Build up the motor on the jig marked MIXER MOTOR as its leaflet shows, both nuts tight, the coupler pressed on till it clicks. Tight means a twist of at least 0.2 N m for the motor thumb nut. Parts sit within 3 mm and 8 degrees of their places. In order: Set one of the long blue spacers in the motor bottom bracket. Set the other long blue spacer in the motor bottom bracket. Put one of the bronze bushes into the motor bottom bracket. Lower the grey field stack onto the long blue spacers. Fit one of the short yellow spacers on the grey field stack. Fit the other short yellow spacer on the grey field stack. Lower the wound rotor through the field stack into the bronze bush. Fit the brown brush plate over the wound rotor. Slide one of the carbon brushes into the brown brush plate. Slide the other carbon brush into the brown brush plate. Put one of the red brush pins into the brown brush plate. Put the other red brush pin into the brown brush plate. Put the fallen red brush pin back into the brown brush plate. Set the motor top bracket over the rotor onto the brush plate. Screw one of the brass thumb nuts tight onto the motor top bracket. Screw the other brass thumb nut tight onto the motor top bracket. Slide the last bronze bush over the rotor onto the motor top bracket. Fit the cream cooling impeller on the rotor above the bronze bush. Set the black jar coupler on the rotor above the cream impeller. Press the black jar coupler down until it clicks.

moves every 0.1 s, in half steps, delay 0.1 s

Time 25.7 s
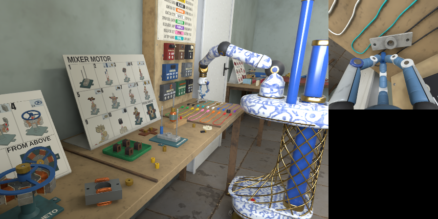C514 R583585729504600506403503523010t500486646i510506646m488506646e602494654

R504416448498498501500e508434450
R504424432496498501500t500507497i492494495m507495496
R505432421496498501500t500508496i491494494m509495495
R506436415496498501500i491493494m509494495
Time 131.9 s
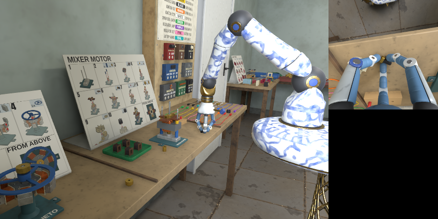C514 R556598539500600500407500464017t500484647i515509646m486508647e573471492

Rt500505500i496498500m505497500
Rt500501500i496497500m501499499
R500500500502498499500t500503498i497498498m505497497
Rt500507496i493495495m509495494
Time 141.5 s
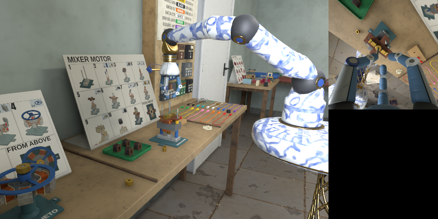C514 R508549514501600499528500596027t500478646i519511647m481511646e566480457

R530528604500466500500e485512561
R530530604500468500500e487514567
R530530604503468500500e491514569
R530528604503466500500e494516572
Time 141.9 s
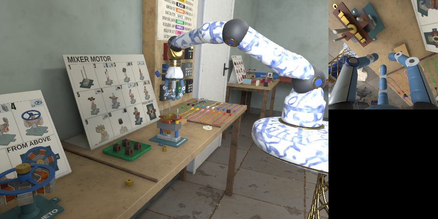C514 R515556536501600499504501600027t500478646i519511647m481510646e563482471

R532528603500466500500e496520578
R530528604500466500500e500524582
R530530604501466502500e504528581
R529536600501466502500
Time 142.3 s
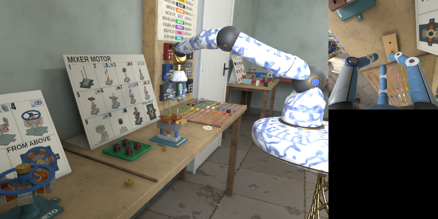C514 R521562558501600500479501598027t500478646i519511647m481510646e563486488

R529546593501468502500
R522562575501472502500
R514574553500478500500
R507568528500488500500
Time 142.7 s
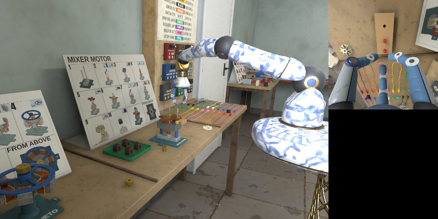C514 R526571575500600500459500591027t500478646i519511647m481511646e565494505

R503554510
R501528502
R502508499
hold
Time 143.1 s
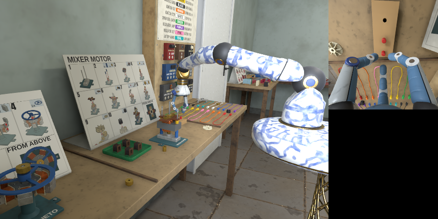C514 R527582579500600499455501589027t500478646i519511647m481510646e565501509

hold
hold
R500500500
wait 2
R500514500
R498528501501500502500
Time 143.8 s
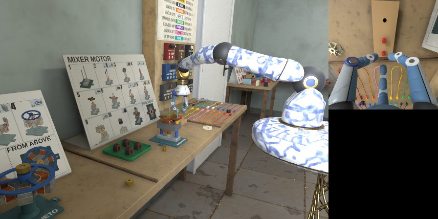C514 R527583578500600500455500589027t500478646i519511647m481510646e565500509

R500534503e493520498
R501530502
R500524500
R500518500
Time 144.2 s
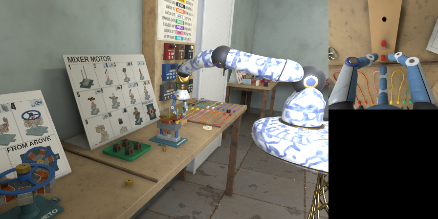C514 R527590579500600500455500589027t500478646i519511647m481510646e564504509

R500510500
hold
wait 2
Rt500505500i496498500m504498500
hold
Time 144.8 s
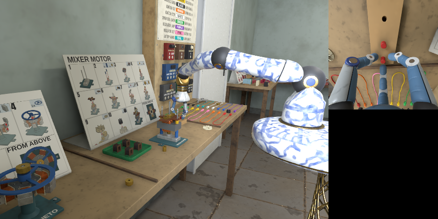C514 R527592579500600500455500589027t500478646i519511647m481510646e563505509

Ri496498500m504498500
Rt500505500i495497500m504498500
Rt500505500m504498500
Ri495497500m504497500
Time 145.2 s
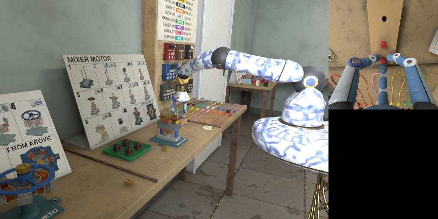C514 R527592579500600500455500589017t500484646i515509647m486508647e563505509

Rt500505500i495497500m504497500
Rt500503500i495497500m502499500
Rt500501499i498499499m502499499
Rt500504497i494497496m507496496
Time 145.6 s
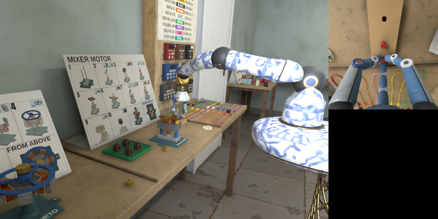C514 R527591579500600500455500589010t500488647i511506647m488507647e563505509

Rt500507496i490494494m511494494
Rt500506497i492495495m509495495
Ri493496496
hold
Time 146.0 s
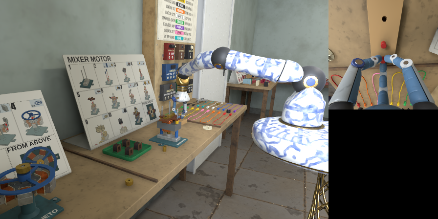C514 R527592579500600500455500589008t500488646i510506647m489506647e563505509

hold
R500474500m508496496
R499446496
R497426477
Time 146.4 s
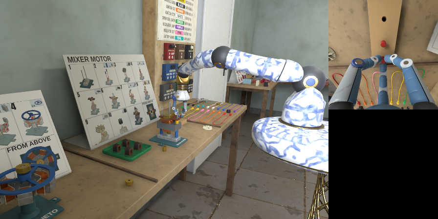C514 R527590579500600500455500589008t500488646i510506647m489506647e564504509

R492424452497498500500
R486432426496498501500e497444438
R484446410494498502500t500507497i491495495m509494495e496448426
R481456400494498502500t500508496i490494494m510494494
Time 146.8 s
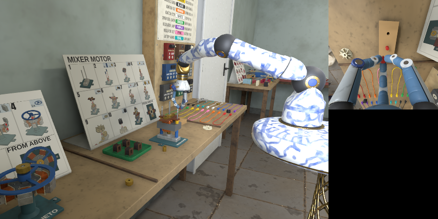C514 R525573567498600499454500589008t500488646i510506647m489506647e564493500

R479458398494498502500i489494494m511493494
R479460398494498502500
R481460397494498502500e512460429
R481460397493498501500
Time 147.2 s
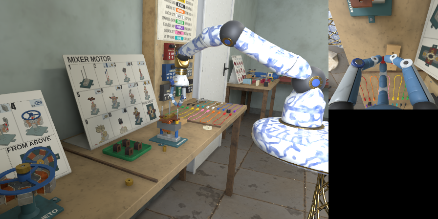C514 R520565546496600495452502588007t500488646i510505646m489506647e565482484

R479464398494498499500
R480476403496498501500
R482492411494498502500
R489514442e502498468
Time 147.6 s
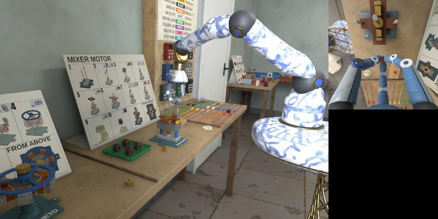C514 R516558524495600492451504587007t500488646i510505646m489506647e568474470

R495532475
R498526494
hold
hold
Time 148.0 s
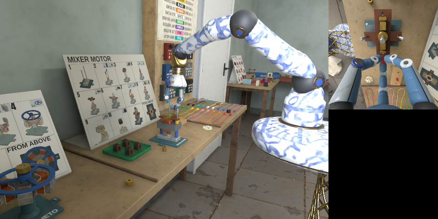C514 R515563519495599490451506587007t500488646i510505646m489506647e568475465

hold
hold
R500500500
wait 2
R500502500
R500506500
R500510500
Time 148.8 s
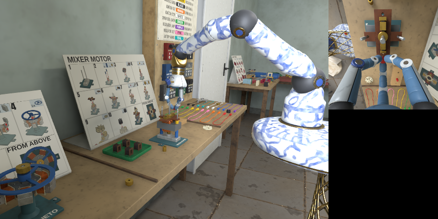C514 R515563519495599490451506587007t500488646i510505646m489506647e568475466

R499510498
R499510498
R500510500
R500512500
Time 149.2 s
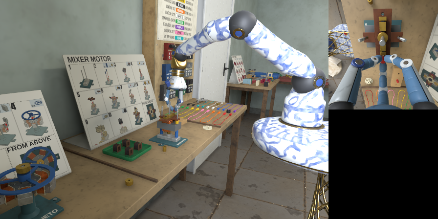C514 R515565518495599490451506587007t500488646i510505646m489506647e567476466

R499512498
R499508498
hold
hold
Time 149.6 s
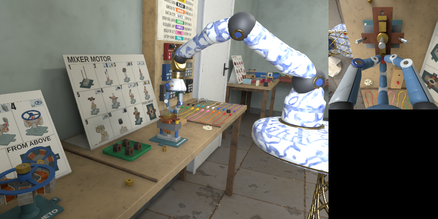C514 R515568518495599490451506587007t500488646i510505646m489506647e567477466

Rt500506497i493496496m508495495
Rt500502499i497498499m503498499
Rt500499500i501500500m499500500
Rt500499500i501501500m499501500
